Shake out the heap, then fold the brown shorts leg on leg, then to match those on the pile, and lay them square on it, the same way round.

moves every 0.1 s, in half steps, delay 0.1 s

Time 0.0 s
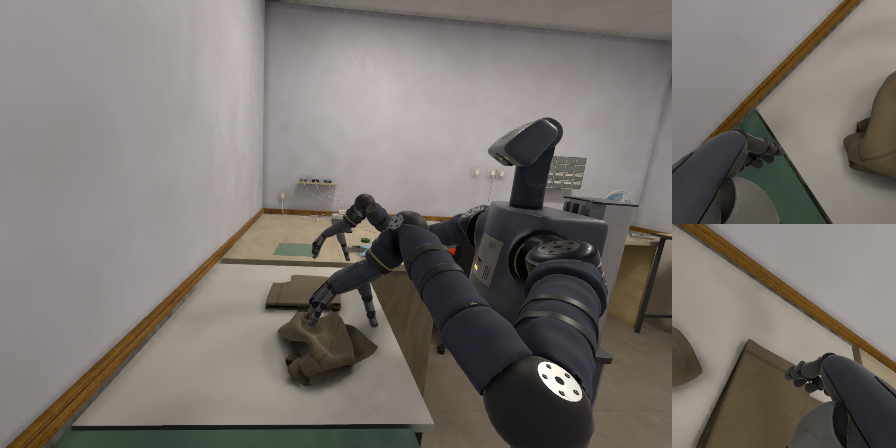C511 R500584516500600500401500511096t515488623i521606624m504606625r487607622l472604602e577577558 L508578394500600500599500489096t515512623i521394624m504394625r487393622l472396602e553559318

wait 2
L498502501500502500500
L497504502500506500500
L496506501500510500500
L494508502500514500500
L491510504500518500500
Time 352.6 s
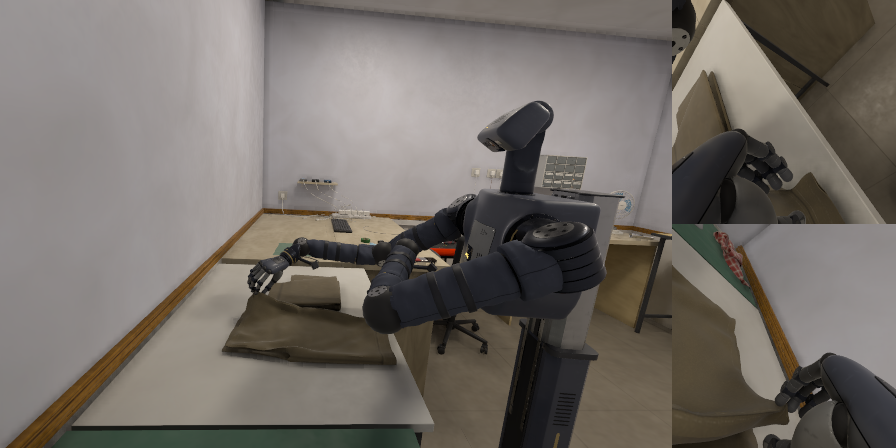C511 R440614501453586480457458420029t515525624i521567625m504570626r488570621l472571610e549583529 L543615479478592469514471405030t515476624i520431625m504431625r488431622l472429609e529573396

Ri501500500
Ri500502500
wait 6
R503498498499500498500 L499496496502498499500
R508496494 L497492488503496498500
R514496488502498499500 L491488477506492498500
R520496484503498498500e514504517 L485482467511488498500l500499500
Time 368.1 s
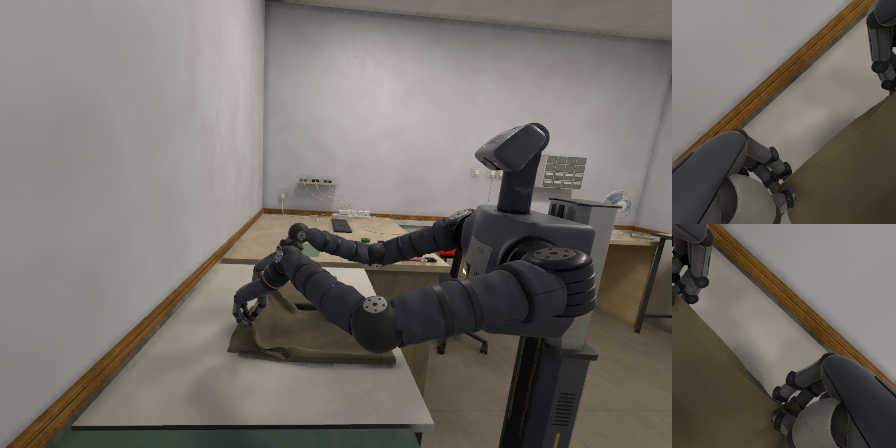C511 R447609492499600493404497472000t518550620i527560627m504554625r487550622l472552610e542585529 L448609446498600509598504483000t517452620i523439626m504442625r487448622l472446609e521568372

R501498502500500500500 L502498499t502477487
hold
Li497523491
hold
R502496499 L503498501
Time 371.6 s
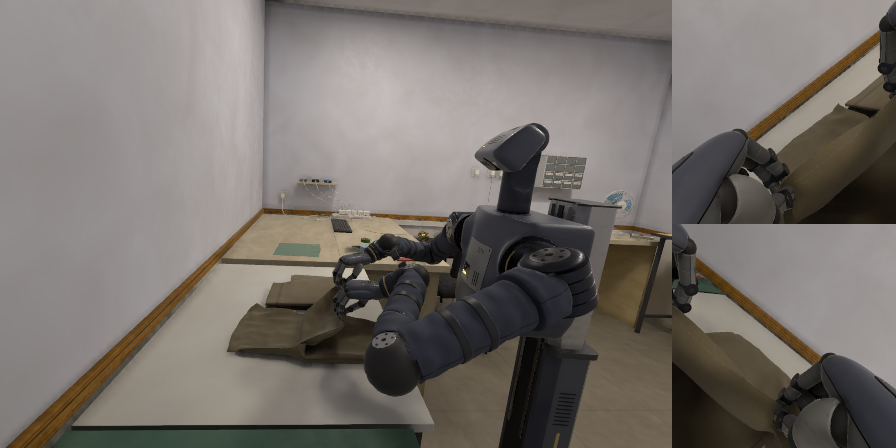C511 R512605496462591482413459474000t517550620i520563628m503553625r487549622l473551610e610590564 L513605450461591516590541485000t516451620i520438626m504443625r488449622l472446609e527581363

R536542502498500504500 L534542501499500506500
R531544503498500504500 L532542500501500504500e511524509
R528542503 L529542500501500504500e510520508
R524540503499502503500 L524540500e512522507
R518534502501502504500 L520536501501500502500e511520505
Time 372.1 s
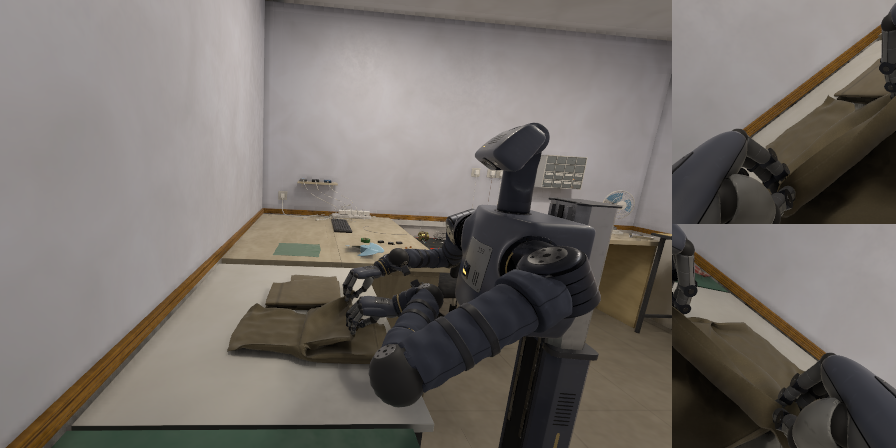C511 R520616497459589481414455475000t517551620i520563628m503553625r487549622l473550610e625592559 L522616450457589516588545484000t516451620i520438626m504443625r488449622l472446609e531588365

R514528503499500503500 L514528500501500502500
R511522502 L509522499499500503500
R507516503498500501500 L504514499
R503508501 L504508499
R500504500 L502504499
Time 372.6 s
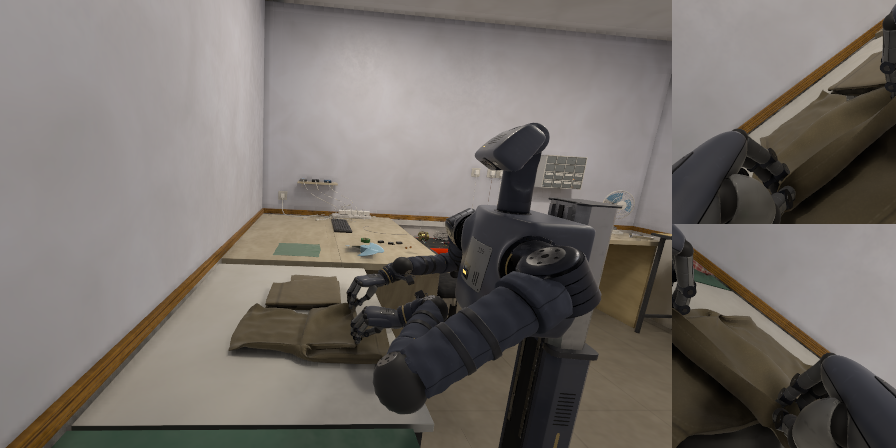C511 R523621497457588480415453475000t517551620i520563628m503553625r487549622l473550610e631594557 L524621451456588516587547485000t516451620i520438626m504443625r488449622l472446609e532591366

hold
hold
hold
R504504502501494502500 L506506498501502502500
R509512503501488502500 L512512499501506504500
R512516504499486503500 L514514500501508504500
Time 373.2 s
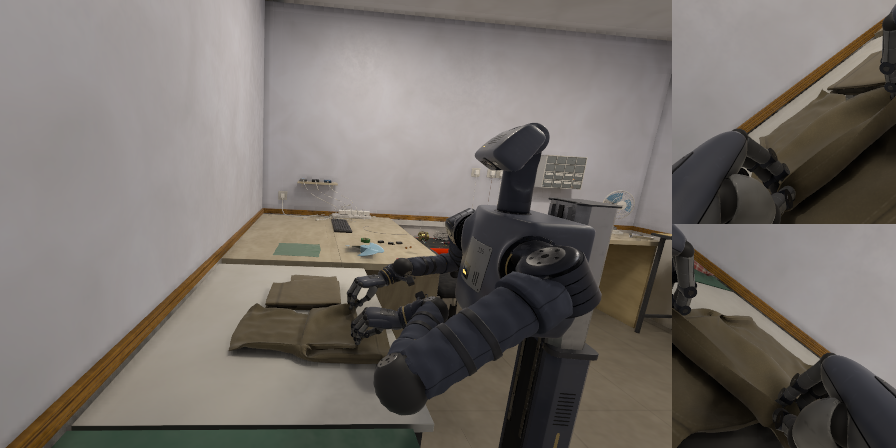C511 R523622497457588479416453472000t517551620i520563628m503553625r487549622l473550610e631591559 L525623451455588517586547484000t516451620i520438626m504443625r488449622l472446609e533592365

R511514502498488501500 L512514499501506504500
R507506503498492501500t501514492i500477491m501496497r500503500l499503500 L509508499t502485493i500519493m501507497r500498500l500498500
Rt499498500i501487495m501501499r500507500l500505500 L503500501501502502500t500502501i501509497m500501499r500493500l500494500
R500498500t498480504i501501498m501511501r500513500l500514500 L500496500t499518504i501498499m500493500r500487500l500491500
R500496500t497484504i500496498m501506501r500508500l500506500 L502496499t498516504i500501499m500497500r500492500l500494500
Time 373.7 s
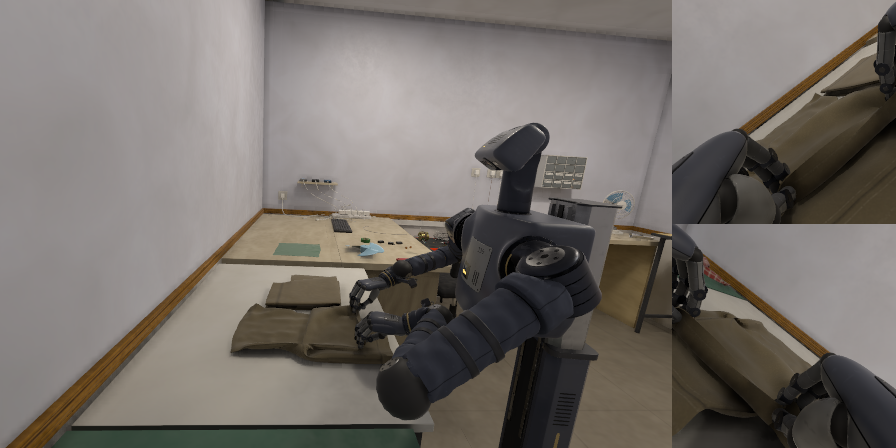C511 R525625497458587475419451467000t518549621i522562627m504554624r487553621l473554610e631586562 L527625451453586519584550480000t517453621i521439626m504442626r488445622l472443609e533592365

R503494501t497476503i499506498m501514501r500508500l500511500 L504496499t498523503i500492499m500489500r500491500l500490500
R507492500t499491501i500503500m500504500l500505499 L508494502t499508501i500497500m500497500r500497500l500495500
R512486499t500491500i500508500m500508500r500509500l501507500 L511486502t500507500i500493500m500494500r500493500l500492500
R512476499t500498500l500507500 L513476501e493494512
R506462501m500503500 L507462500e488486511
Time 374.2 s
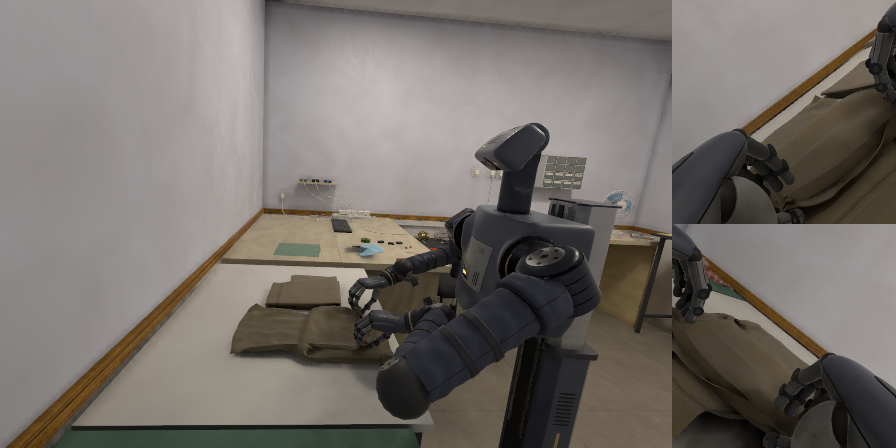C511 R527621497458587475419451467027t515525624i521567625m504568625r487567622l473568610e633583562 L529621451453586520584550480027t515474624i521432625m504432625r487432622l472430609e533592366

R500454500 L499454498e487482509
R497470499 L497470499
R499490498 L498488501
L500498500
hold
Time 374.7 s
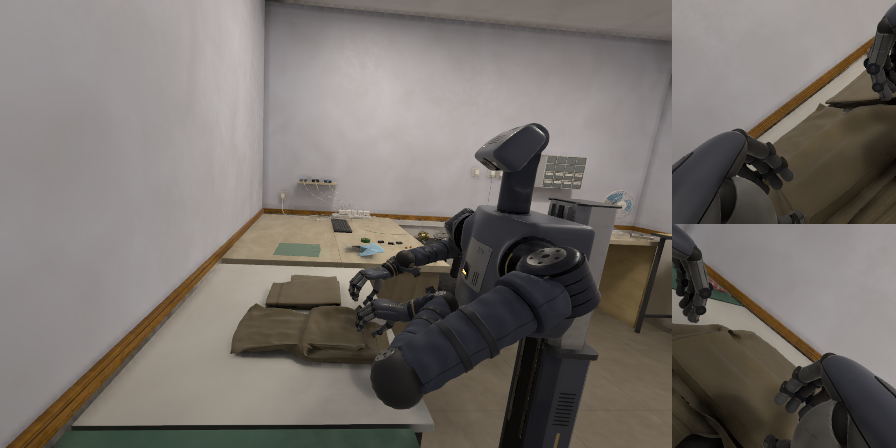C511 R527615497458587475419451467029t515525624i521569625m504569625r487569622l472571610e632580564 L529615451453586520584550480029t515475624i521431625m504431626r487431622l472429609e531590367

R500498500r500501500 L499500498m500499500l500499500
R493494500501500497500 L493496500499500498500
R484488498502502496500t500498500i500502500m500502500r500502500l500502500 L486488500499498496500t500502500i500499500m500498500r500498500l500498500
R472478497502504496500 L470478499498498494500
R458468495503504493500t500497500i500503500m500503500r500503500l500503500 L457468498499498491500t500503500i500497500m500497500r500497500l500497500
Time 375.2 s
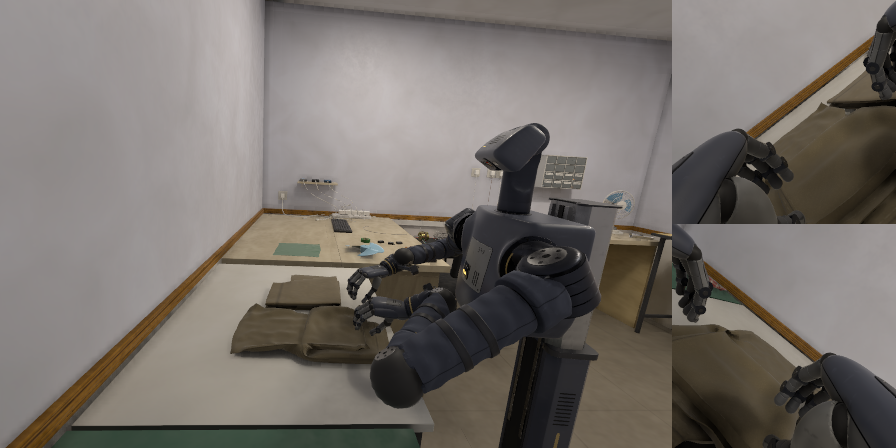C511 R523611497460589477417454468032t515523624i521570625m504571625r487571622l472573610e627580566 L524611451456588518586547481032t515477624i521430625m504429626r487429622l472427609e530588366

R446464495503504491500r500502500 L446462495498498489500m500498500e487464480
R437464497503504491500t500499500i500501500m500501500r500501500l500501500e411508507 L439462496498496489500t500501500i500499500m500500499r500500499l500499500e484460480
R431470498505504489500t500498500i500502500m500502500r500502500l500502500e412540487 L433470497498496487500t500502500i500498500m500498500r500498500l500498500e490462478
R425480496504504488500t500499500i500501500m500501500r500501500l500501500e403552474 L427482499498498487500t500501500i500499500m500499500r500499500l500500499e493470476
R418490493504504488500t500497500i500503500m500502500r500502500l500502500 L420492496498498487500t500503500i500497500m500497500r500497500l500498500e495474479
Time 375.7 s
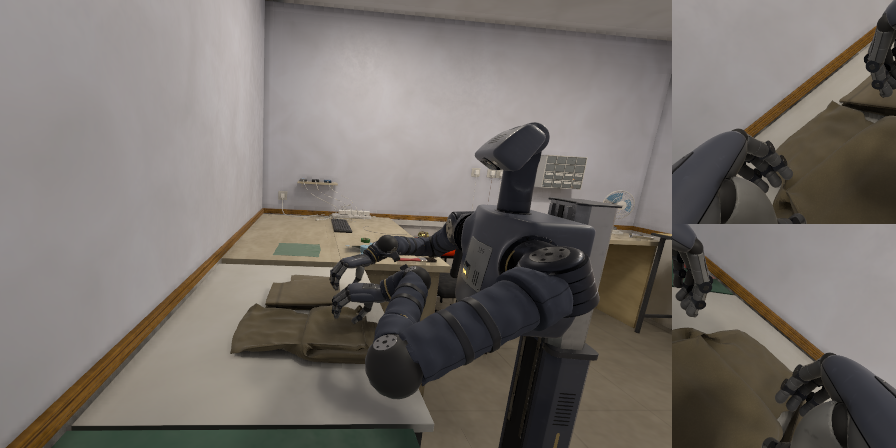C511 R507605496468593481412464469037t515521624i521573625m504573625r487574622l472575610e602586566 L509604450465593515591537482037t515479624i521427625m504427625r487427622l472425609e527579360

R415494492504502488500t500499500i500501500m500501500r501500500l500501500 L416496497498500487500t500501500i500499500m500499500r500499500l500499500e496476483
R416496494504502488500t500497500i500502500m500502500r500502500l500503500 L416498497498500487500t500503500i500498500m500498500r500497500l500497500e495478486
R416498494505502489500t500499500i499500500m500501500r500501500l500501500 L416500497498500487500t500501500i500499500m500499500r500499500l500499500e496480493
R415500495505502489500t500497500i500502500m500503500r500503500l500502500 L416502497498500487500t500503500i500498500m500497500r500497500l500497500e494482499
R415502495504502488500t500499500i500501500m500501500r500501500l500500499 L414504498498498487500t500501500i500499500m500499500r500499500l500499500e492482506
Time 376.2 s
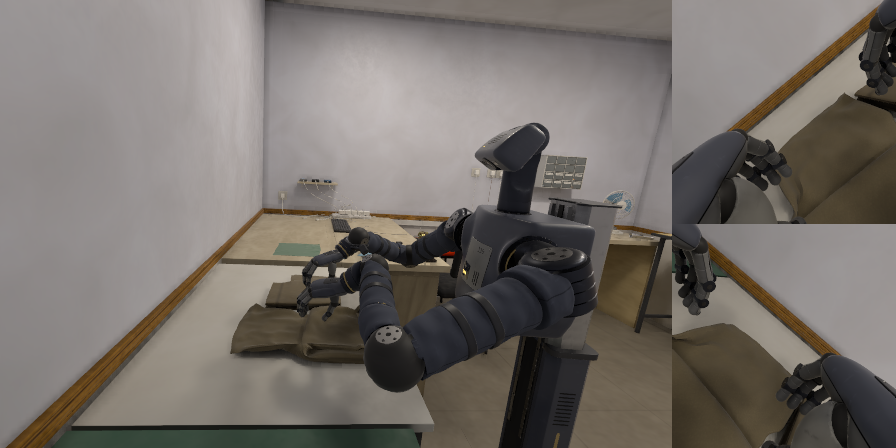C511 R485605495480597486408476470041t515519624i521575625m504575625r488576622l472578610e576593555 L486605449478597513595524482041t515481624i521425625m504425625r487424622l472422609e526573357

R413506494504502488500t500497500i500503500m500502500r500503500l500502500 L412508499498498487500t500503500i500498500m500498500r500498500l500498500e490484514
R412508495504502488500t501499500i500501500m499500500r500501500l500501500 L412510499497500488500t501501500i500499500m500499500r500499500l501500500e490486521
R410512496505502489500t501497500i500503500m500502500r500502500l500503500 L412510499498500489500t501503500i500497500m500498500r500498500l500498500e489486527
R410514496505504489500t501500500i500501500m500501500r499500500l500501500 L411514500499500488500t500501500i500499500m500499500r500499500l500499500
R410518496505504489500t500497500i500503500m500503500r500502500l500503500 L409520501498500487500t500503500i500497500m500498500r500497500l500497500
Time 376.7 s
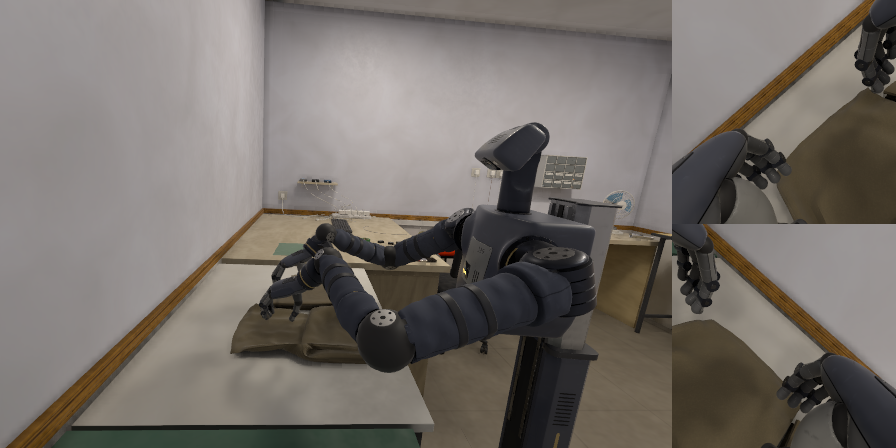C511 R461608493492599490405489471047t515516624i521578625m504577625r488578622l472580609e554590541 L463607449491599511598511482047t515484624i521422625m504422625r487422621l473420609e523569364

R410522496505502489500t500499500i500501500m500501500r500501500l500501500 L409522501497498488500t500501500i500499500m500499500r500499500l500499500
R418524497505502489500t500497500i500502500m500502500r500503500l500502500 L418524500498498489500t500502500i500498500m500498500r500498500l500498500
R431520498504502492500r500502500 L432522500497500492500
R450516498502502496500 L451516499498500494500
R468512500502502499500 L470512501
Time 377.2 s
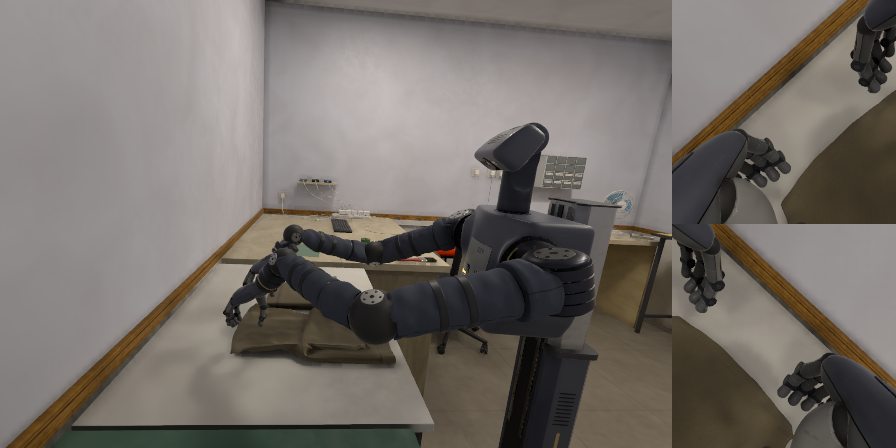C511 R441613492502600493404500471051t515513624i521580625m504580625r487581622l472583609e538582525 L443613449501600509598500483051t515486624i521420625m504420625r487420621l472418609e520566379

R484508501 L484508501
R494502502
R498500501500502500500
hold
hold
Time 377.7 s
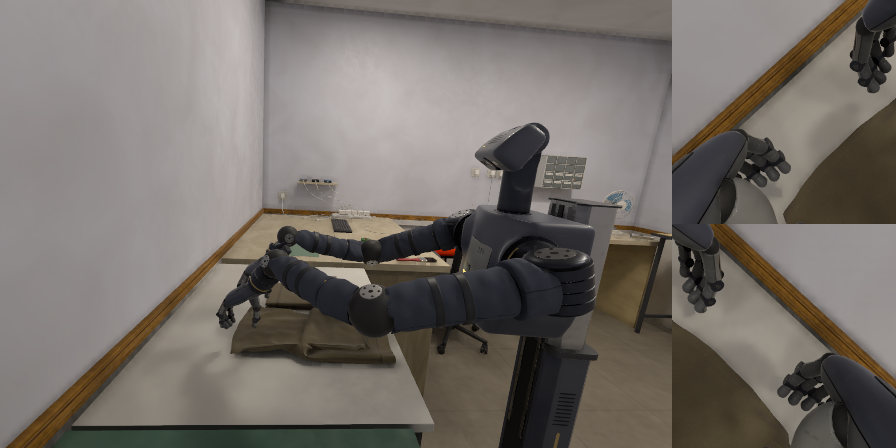C511 R439614492502600493404500472052t515513624i521580625m504580625r487581622l472583609e537580523 L441614449501600509599500483051t515486624i521420625m504420625r487420621l472418609e520566381

R500502500 L500504500
R500508500t500501500i500499500m500499500r500499500 L500508500t500499500i500501500m500501500r500501500l500501500
R499518498l500499500 L502516499497500499500
R498526497501500502500l501500500 L503524498
R498530497t500504500i500498500m500499500r500498500l500498500 L503528498t500496500i500502500r500502500l500501500
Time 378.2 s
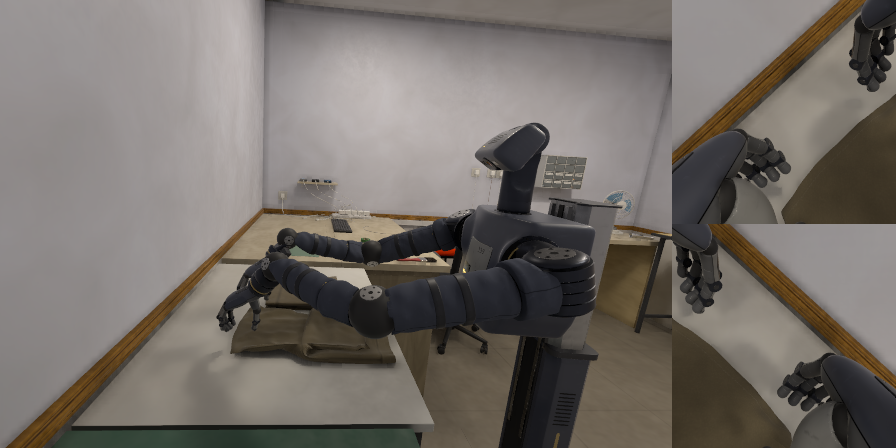C511 R439617492502600494404500472050t515514624i521579625m504579625r487580622l472582609e537582522 L441617448501600508599500483050t515485624i521421625m504421625r487420621l472419609e521568382

R498530497t500511499i500495500m500497500r500497500l500497500 L501530497t500491499i500505500m500502500r500502500l500502500e503508501
R498528497502500499500t500504500i500498500m500498500 L501530497498500501500t500495500i500503500e501508504
R499530498503500501500t501512498i500493499m500495499 L502530499t501488498i500507499m500505499e502510503
R500530500t500496500i500501500m500500499 L502530499t500504500i500499500m500501500
R500530500m500501500 L500530500
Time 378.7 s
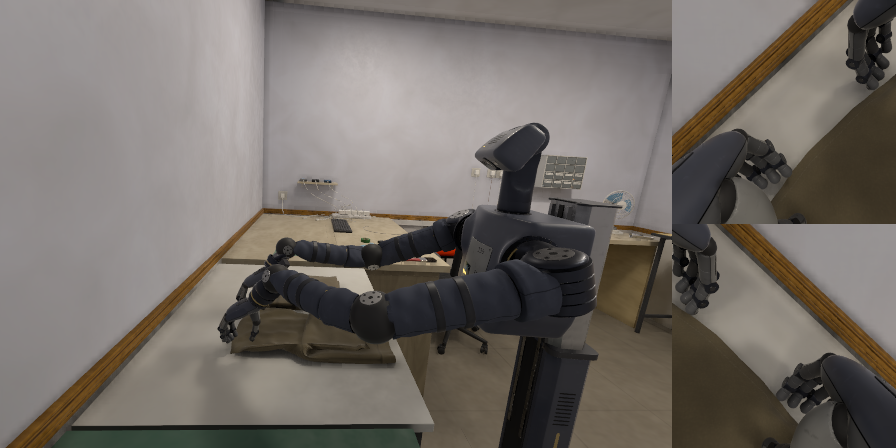C511 R438626492502600495404500472035t516524623i521573625m504575625r487577622l472579609e538584520 L441626448501600507599500483034t516475623i521427625m504425625r487422622l472420609e521571383

R500524500 L501526502
R500518500 L500518500
R500510500 L500508500
hold
L500506500t500501501
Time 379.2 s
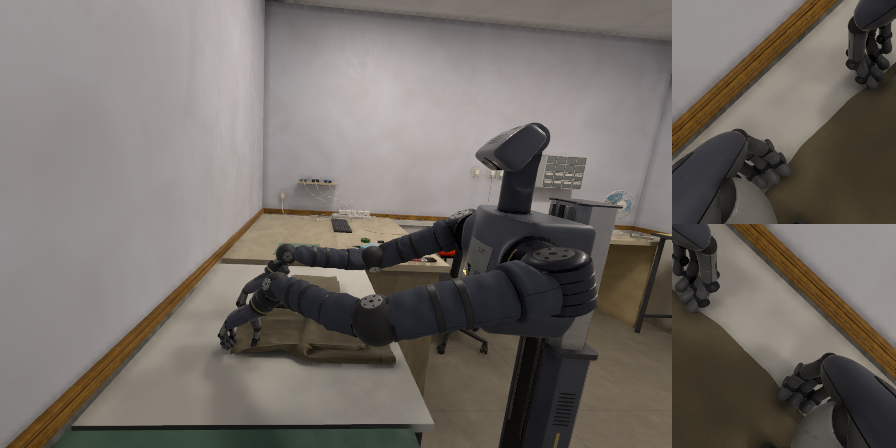C511 R438629492501600495404500472044t515518624i521577625m504577625r487577622l472579609e538585519 L441629448500600507599501483044t515483624i521424625m504424625r487422622l472420609e522573384

Rt500499501 Li500499500m500499501
Rt500500501i500499500m500500501r500499500 Lt500500501i500501500m500500501r500501500l500501500
Rt500506500i500497500m500499500r500494500l500494500 L502506499t500494499i500504499m500501500r500507500l500507500
R504506502t501518497i500490499m500495499 L504506499t501483496i500510498m500504499
R507506503t502530491i500484497m500491498r500495500l500494500 L506506498t502471492i499516497m500508498r500506500l500506500
R507506503t503535487i499481495m500489497r500496500l500496500 L506506498t503467489i499518496m500510498r500503500l500503500
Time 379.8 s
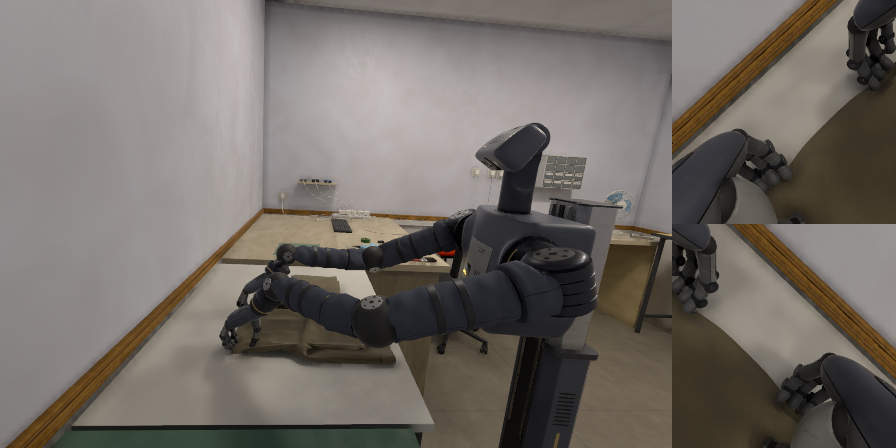C511 R439629492501600495404500472023t516532622i521568624m504572624r487571622l472574609e538586520 L442629448501600507599501483023t516468622i521433624m504427624r487429622l472427609e522573383

R507504503t503526489i499484495m500489498r500495500l500495500 L506504498t503475490i499515496m500510498r500504500l500504500
R507502503t501512496i500490497r500494500l500494500 L508502497t502486495i500510498m500509499r500506500l500506500
R507500503t501510496i500488497m500494499r500494500l500494500 L508502497t501489495i500511497m500508499r500507500l500507500
R507502503t501509497m500495499r500494500l500494500 L506502498t501490496i500511497r500506500l500506500
R507502503t501512495i499485496m500493499r500495500 L506504498t501486494i499514496m500508499r500506500l500505500
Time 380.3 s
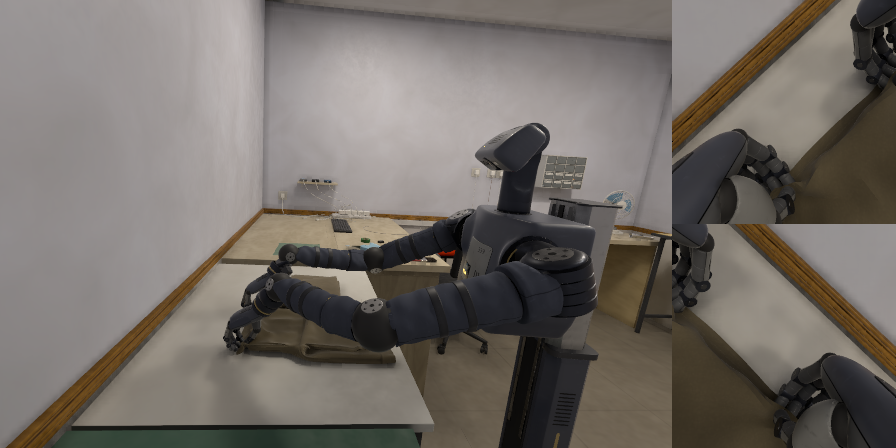C511 R441630492501600495404500472000t517548618i521562624m504562623r487563622l472564609e540587522 L444630448501600507598501483000t517453618i521440624m504437623r487437622l472436609e522573381

R507502503r500496500l500496500 L506504498t501488495i499513496l500504500
R507504503t502515493i499484495m501493499r500497500 L507504496t502485493i499515495m500508498r500504500l500503500
R508504504t502516492i499482494m501493498r500497500l500497500 L507504496t502483491i500517494m501509497r500503500l500503500
R506504505t502517491m501492497r500497500l500497500 L507506496t502482491r500503500l500503500
R506506505i499481493m500492497r500497500 L507506496i500518493
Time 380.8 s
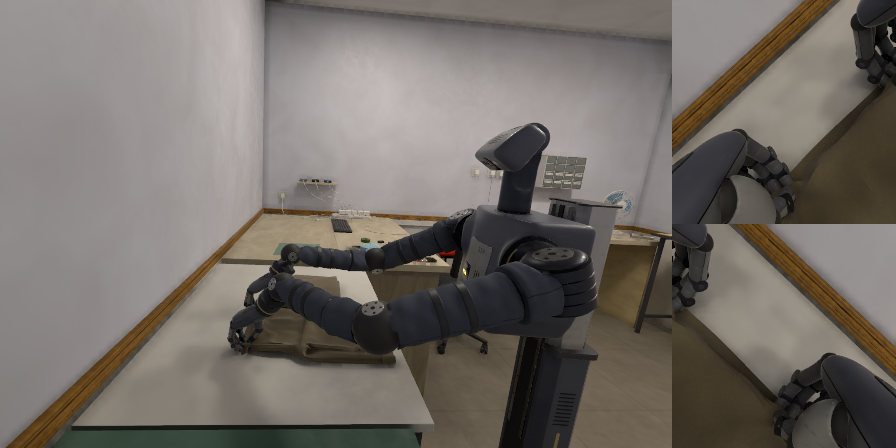C511 R442629492501600495404499472000t517548619i521562625m505560624r487558622l472560609e541588523 L445629448500600507598501483000t517453619i521440625m505440624r487442622l472440609e522574379

R508506504t502518490m500492497l500498500 L507506496t502481490m500509497r500502500l500502500
R508506504i499480492r500498500 L507506496t502481490i499519493r500502500
Rt502519490m500492497l501498500
Lt502480489m500510496l500501500
Rm500492497 Li499520492r500502500l500502500
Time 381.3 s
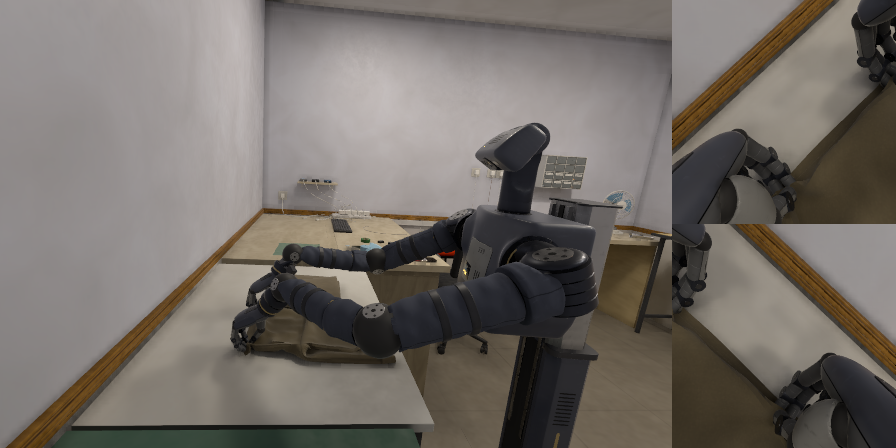C511 R443629493501600495404499472000t517549619i519562625m504559624r487556622l473557609e542589524 L447629448500600507598501482000t517453619i521440625m504440625r487444622l472443609e523574378

Rr500499500 Lt502479489
Ri501479492m501491497
hold
Li499521492m500510496
Rt501520489i498479492r500499500l500499500
hold
Lt501478488m501510496r500501500l500501500
Rm500491496 Li497521491
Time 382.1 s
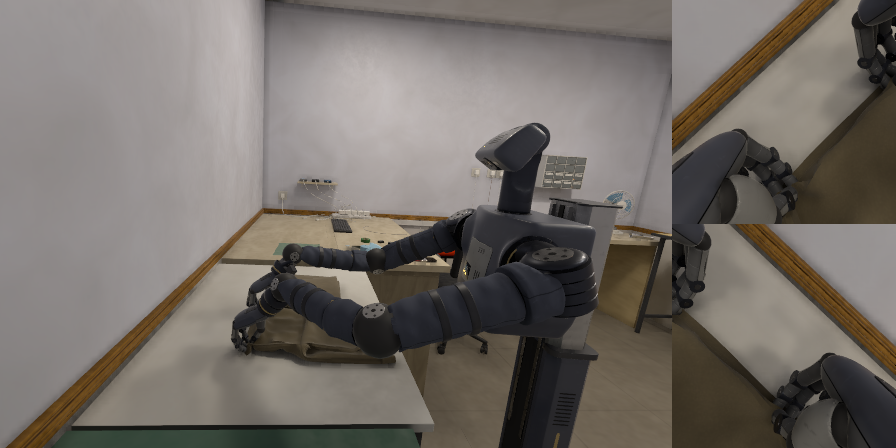C511 R443629493501600495404499472000t518548619i521561626m504558625r487554622l473556609e542589524 L447629448500600507598501482000t519453620i523440626m504442625r487447622l472445609e523574378

R502504503i498478491l500499500 L501504497
R502500503 L501500497t501477488
R502490503500500500500t502521489r500499500 L501490497m500510496r500501500
R504480502 L503478498499500503500i496522491l500501500
R506472501499500503500 L504470499m500510495
R504466499 L507468500t502477487r500501499
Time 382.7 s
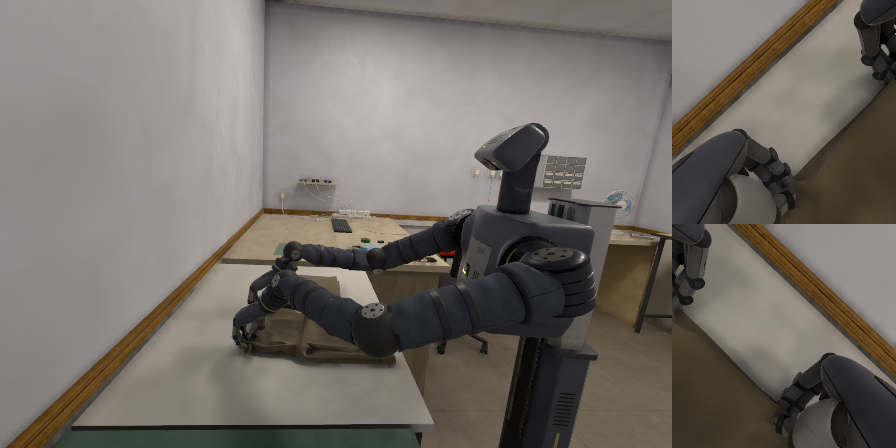C511 R444625493500600495404499472000t516549620i517562626m504557624r487553622l473555609e543589526 L447625447499600507598502483000t516453620i516439626m504443625r487447622l472446609e522573376

R507468500499500503500i502477491m501491496 L508468502501500502500t503477487i504523491m501509496
R508470502499500503500 L508470502501500504500
R511470502499500503500 L510470500
R512468499498500504500 L512470499501500502500t500477487i497524490r500501500l500501500e495482486
R514470500l500499500 L514470500501500502500t499476487m500508496
